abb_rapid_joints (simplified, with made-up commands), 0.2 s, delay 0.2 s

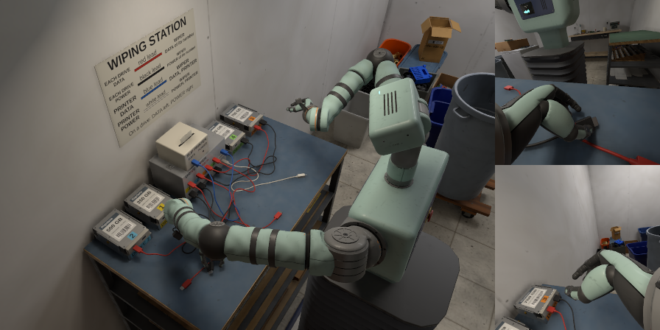R joints 98 76 -99 137 87 -136 -114, 481 -309 232, 86 -3 -51, -4 -100 0, 7, tips 13 25 104, 13 54 105, 5 36 62. L joints 82 42 -105 59 -98 130 29, 419 278 22, -37 48 -80, 79 61 0, 19, tips 13 -17 104, 13 -61 105, 6 -36 62. Torso joints 287. Base. Camera -26 766 1132, 38 -59 -71, -84 -54 0
T_ROB_R: MoveAbsJ [97.5,76.0,-98.6,136.7,87.0,-136.4,-113.7], v10, fine, tool0;
T_ROB_R: g_MoveTo 7.3;
T_ROB_R: Set_thumb [12.5,25.3,104.1];
T_ROB_R: Set_index [13.0,54.0,105.0];
T_ROB_R: Set_middle [5.0,36.5,62.4];
T_ROB_L: MoveAbsJ [82.4,41.7,-105.0,58.9,-97.7,129.8,29.2], v10, fine, tool0;
T_ROB_L: g_MoveTo 18.5;
T_ROB_L: Set_thumb [12.9,-17.4,104.3];
T_ROB_L: Set_index [12.7,-60.8,105.4];
T_ROB_L: Set_middle [5.6,-36.3,62.2];
Set_torso [287.0];
Set_base [0.0,0.0,0.0];

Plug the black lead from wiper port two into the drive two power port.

T_ROB_R: g_MoveTo 7.5;
T_ROB_R: Set_thumb [12.4,25.5,104.0];
T_ROB_R: Set_index [12.9,54.0,105.0];
T_ROB_R: Set_middle [4.9,36.5,62.5];
T_ROB_L: MoveAbsJ [82.2,42.2,-104.2,60.6,-97.5,128.9,31.0], v40, fine, tool0;
T_ROB_L: g_MoveTo 4.0;
T_ROB_L: Set_thumb [13.4,-24.9,103.0];
T_ROB_L: Set_index [13.5,-53.0,104.1];
T_ROB_L: Set_middle [5.6,-36.3,61.2];
Set_base [0.0,-0.1,0.0];
